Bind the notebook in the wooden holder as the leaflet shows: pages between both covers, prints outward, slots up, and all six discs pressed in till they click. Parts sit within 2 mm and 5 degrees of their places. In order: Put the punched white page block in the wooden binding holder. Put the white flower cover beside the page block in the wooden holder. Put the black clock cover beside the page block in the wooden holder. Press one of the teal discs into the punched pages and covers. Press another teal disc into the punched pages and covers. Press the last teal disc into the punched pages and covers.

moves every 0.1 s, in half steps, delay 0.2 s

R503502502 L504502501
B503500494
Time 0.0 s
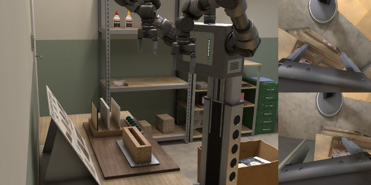C514 R508556709500600500561500421110e476477764 L548568646500600500561500421110e588479601

B510500480
L499502502 B519499462
B526499447
L491504503 B530498440
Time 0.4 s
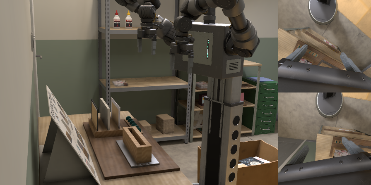C514 R505555713500600500556500417110e475477769 L542568647499600500557500418110e577479600

B531498439
R499498502 B528499446
B522499459
B513500474
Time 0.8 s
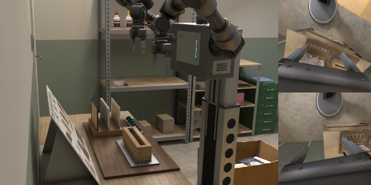C514 R493556724500600500541500409110e473478783 L518568654500600500541500409110e545480600

R503498495
L512496501
hold
L506498499
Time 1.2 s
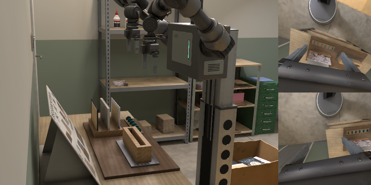C514 R489556726500600500537500407110e473478787 L511569655500600500537500407110e536480600

hold
hold
hold
hold
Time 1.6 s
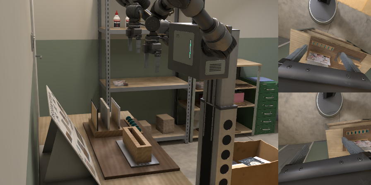C514 R490556726500600500537500407110e473478787 L512569655500600500537500407110e537480600

hold
hold
hold
R490502501500508500500e508492503 L489504498500494500460
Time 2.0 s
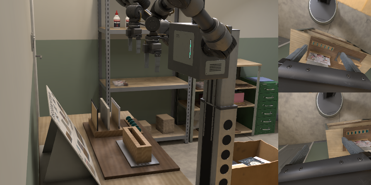C514 R490556726500600500537500407110e473478787 L512568655500600500537500407110e536480600

R484502502500518500500e514484507 L481510492500486500460
R472504503500534500500e519478511 L464520485500472500460
R460506502500548500500e513488509 L449528480500460500460
R447506500500560500500e502502508 L432536476500448500460
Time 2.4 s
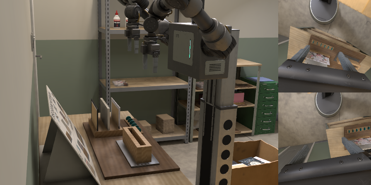C514 R488556726500600500529500404110e474477787 L509570654500600500543500410088e536481600

R441508501500564500500e494508506 L421540474500442500462
R443508502500566500500e502498504 L418542471500440500500
R445508504499562502500e503496502 L421542471499440502500
R450506503499558502500 L422542472499438502500
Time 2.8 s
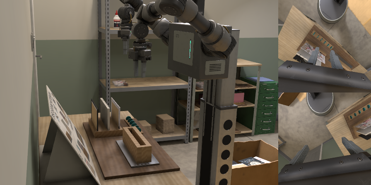C514 R476558727501600500483500401110e475476789 L493578648501600500576499435028e528489600

R457504503499552502500 L421540471499438502500
R467506502500538500500 L420542472499440502500
R477504502502524501500 L418542471499440502500
R490502501502512501500 L420542472499440502500
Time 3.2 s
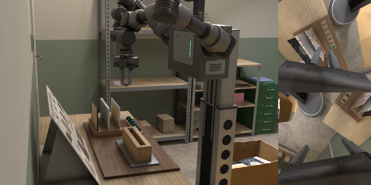C514 R468559727500600499452500412110e475477789 L480585643501600500594499467028e523496602

L422540472501442503500
L433536474501448503500
L444530479499456502500
L458520486499468502500
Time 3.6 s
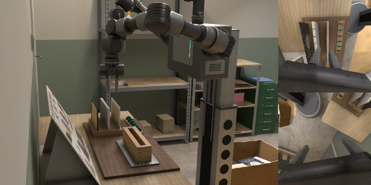C514 R466559727500600500445500417110e474477788 L464594637501600501600499507028e516505607

L473512494499480502500
L488504497
hold
hold
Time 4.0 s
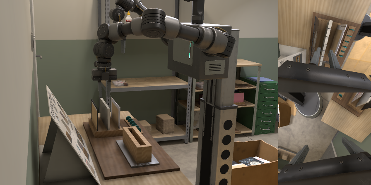C514 R466559727500600500445500416110e474477788 L457598635501600500596499527028e511511611

R500500500
hold
L499506502
L502518501500498500500
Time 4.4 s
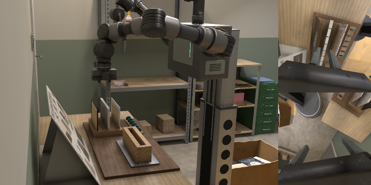C514 R466559727500600500445500416110e474477788 L457597635500600500596500527028e511511611

L502534501
L503548499
L502552501
L500540500
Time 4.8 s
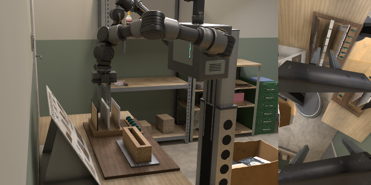C514 R466559727500600500445500416110e474477788 L457602635500600500596500528028e511513611

L500524500
hold
hold
L500500500
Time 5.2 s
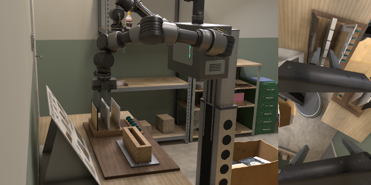C514 R466560727500600500445500416110e474477788 L457609635500600500596500528028e510519611

L500500500500500500472
hold
hold
hold
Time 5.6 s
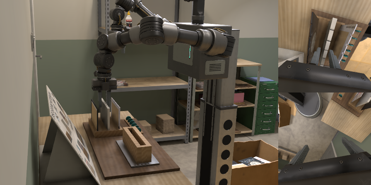C514 R466559727500600500445500416110e474477788 L457609635500600500596500528018e510519611

hold
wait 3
L500490500
L500476500
L500448500
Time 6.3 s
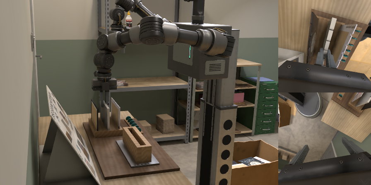C514 R466560727500600500445500416110e474477788 L457609635500600500596500528010e510519611

L501426498
L504414491e520438499
L510416478e528428495
L521440451e534444475
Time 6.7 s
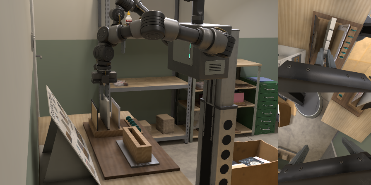C514 R466560727500600500445500416110e474477788 L457599634500600500596500528010e511513611

L530464424e541466450
L537486402e545486434
L537494395e549492431
L540500394e549496434
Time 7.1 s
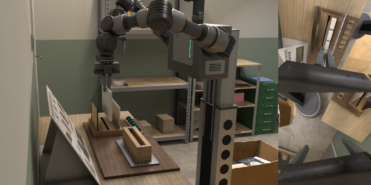C514 R466559727500600500445500416110e474478788 L462588621500600500596500528010e520502602

L542498395e551496438
L543498396e551498443
L545498398e550500447
L551500399e554506445
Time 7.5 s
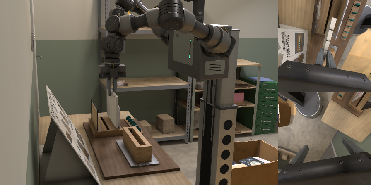C514 R466560727500600500445500416110e474478788 L470588600500600500596500527010e530501590

L558502404
L568504410
L572502418
L565502433
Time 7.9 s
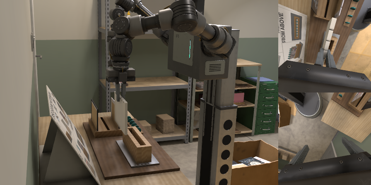C514 R466560727500600500445500416110e474478788 L480589582500600500596500528010e538502581

L553502446
L536502464
L523500477
L509498490
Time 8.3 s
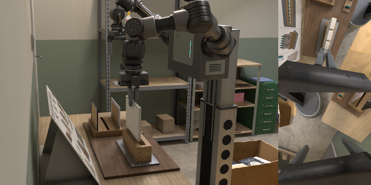C514 R466559727500600500445500416110e474478788 L492589569500600500596500528010e550503573

hold
hold
hold
hold
L502502501
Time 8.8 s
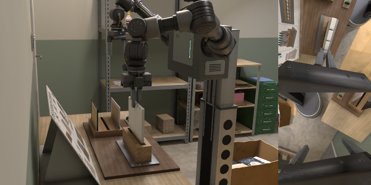C514 R466559727500600500445500416110e474478788 L494589567500600500596500528010e553503571

L504506501
L504510501501500503500
L502514501
L500522500
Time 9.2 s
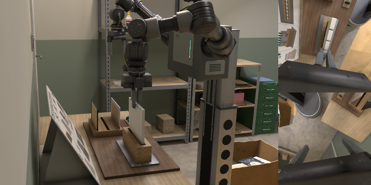C514 R466560727500600500445500416110e474478788 L494590567500600500596500528010e553504571

L500530500
L502536501
L502540501
L502544501
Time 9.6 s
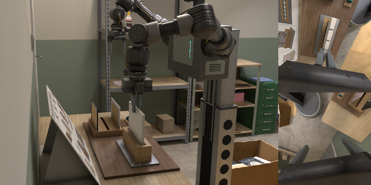C514 R466559727500600500445500416110e474478788 L494596567499600500596501528010e554507569

L500544500
L500536500e492528494
L500522500e496522495
L502510501e498516496
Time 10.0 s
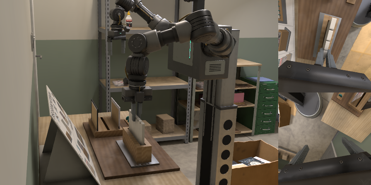C514 R466559727500600500445500416110e474478788 L494604567499600500596501528010e553512568

L502504501
hold
hold
hold
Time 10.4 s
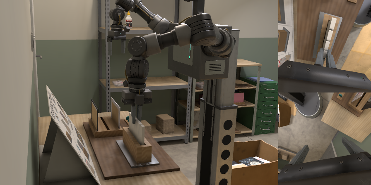C514 R466559727500600500445500416110e474478788 L494606567499600500596501528010e552515567

L498500499500500500500
hold
hold
L500500500
L500498500500500500500
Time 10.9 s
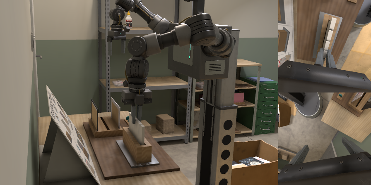C514 R466560727500600500445500416110e474478788 L494606567499600500596501528010e552515567

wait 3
L500498500500500500514
L500500500
hold
hold
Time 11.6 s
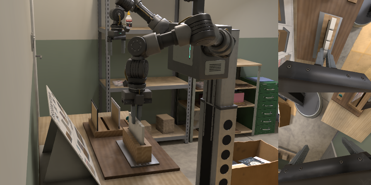C514 R466559727500600500445500416110e474478788 L494606567499600500596501528010e552515568

hold
L502494501
L502486501
L499472504
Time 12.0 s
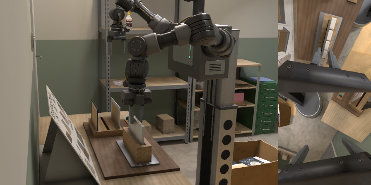C514 R466559727500600500445500416110e474478788 L494606567499600500596501528024e552515568

L497458512500500500503
L489458534
L479472560
L471490582501500498495
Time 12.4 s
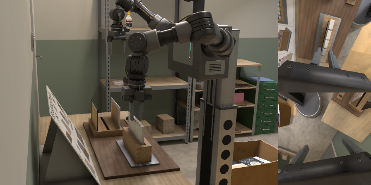C514 R466559727500600500445500416110e474478788 L494600569499600500596501528024e552511569

L466498597
L464502604
L463502605
L463500605500500500500
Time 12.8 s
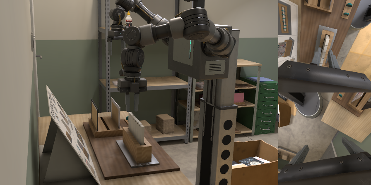C514 R466559727500600500445500416110e474478788 L489598583499600500596501528022e546510572

L463500605e438494552
L463502605e439492558
L462502607e440498561
L464502604
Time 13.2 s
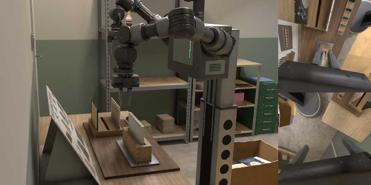C514 R466559727500600500445500416110e474477788 L481598604500600500596500528022e535509581

L465500602
L467500591
L473500576
L481500557
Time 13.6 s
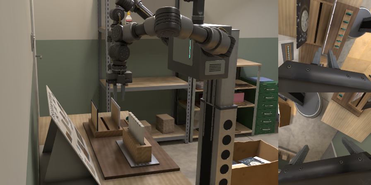C514 R466559727500600500445500416110e474478788 L474598625500600500596500528022e523509594

L490502537
L494500520
hold
hold
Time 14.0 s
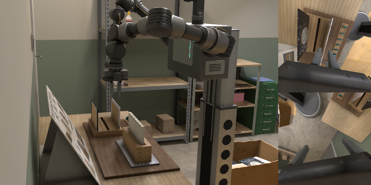C514 R466560727500600500445500416110e474478788 L469599637500600500596500528022e516510603

hold
L502516501
L503530499
L503536499
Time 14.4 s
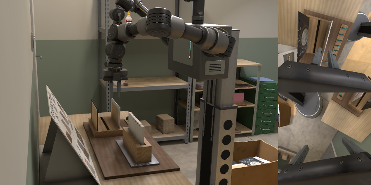C514 R466559727500600500445500416110e474478788 L469599638499600500596500528022e516511603

L501530498
L500520500
hold
hold
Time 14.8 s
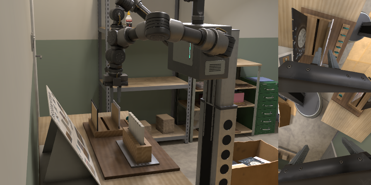C514 R466560727500600500445500416110e474478788 L469605638500600500596500528022e515514603

L502500501500500500478
hold
hold
hold
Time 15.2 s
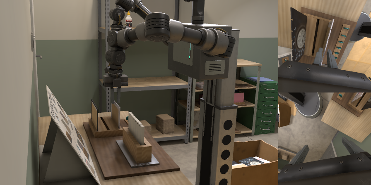C514 R466559727500600500445500416110e474478788 L469606638500600500596500528003e515515603

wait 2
L500488500
L500474500
L500450500
L501430498e515440510
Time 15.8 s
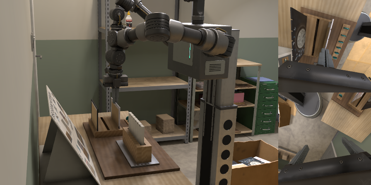C514 R466560727500600500445500416110e474478788 L469605638500600500596500528002e515514603

L507418493e523424508
L518420483e531430497
L537440462
L553466439
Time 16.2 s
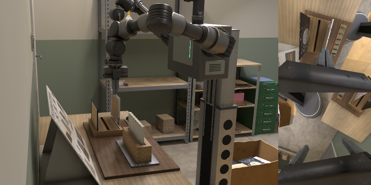C514 R466559727500600500445500416110e474477788 L470591637499600500596501528002e520501603

L563488422
L562496412
L554500402
L543502396
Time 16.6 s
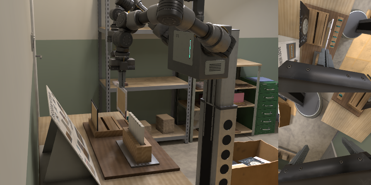C514 R466560727500600500445500416110e474478788 L480585625499600500596501528002e532498590

L534502395
L529502392
L528502391e553504461
L528504391e551502467
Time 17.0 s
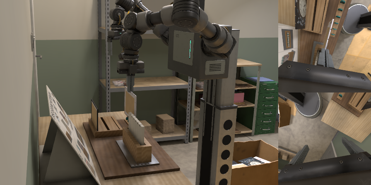C514 R466559727500600500445500416110e474477788 L488585607499600501596500528002e541499580

L528502394
L528502398498500499500
L524500410
L520500427
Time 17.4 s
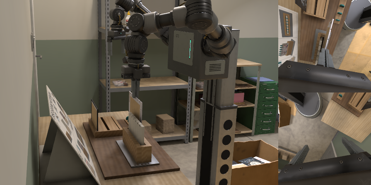C514 R466560727500600500445500416110e474478788 L494586586500600501596500528002e552500573

L514500451
L508500470
L503500485
hold
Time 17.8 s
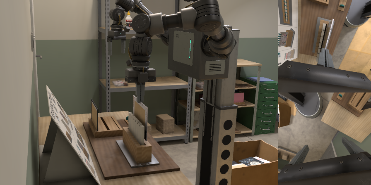C514 R466559727500600500445500416110e474478788 L498586570500600501596500528002e558502569

hold
hold
L496500499
L489502498
L487502498
